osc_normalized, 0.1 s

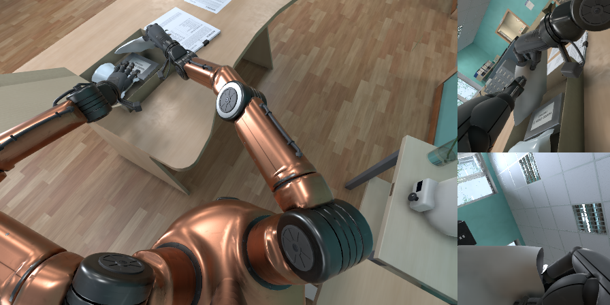R 808 69 896, 81 30 -49, 39 34 85, 0, tips 13 31 106, 17 45 106, 4 42 107, -11 38 102. L 591 161 869, 34 -7 -94, -91 21 -35, 24, tips 47 -88 62, 23 -121 81, 4 -128 86, -15 -122 82. Camera 41 -16 1402, 43 -12 -90, -26 -97 0

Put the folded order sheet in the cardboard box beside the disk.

[0.003, -0.004, -0.036, -0.014, 0.018, 0.000, 1.00, 0.000, 0.000, 0.000, 0.000, 0.000, 0.000, 0.000, 0.000, 0.000, 0.000, 0.000, 0.000, 0.000, 0.000, 0.000, 0.000, 0.000, 0.000, 0.40, 0.000, 0.000, 0.000, 0.000, 0.000, 0.000, 0.000, 0.000, 0.000, 0.000, 0.000, 0.000]
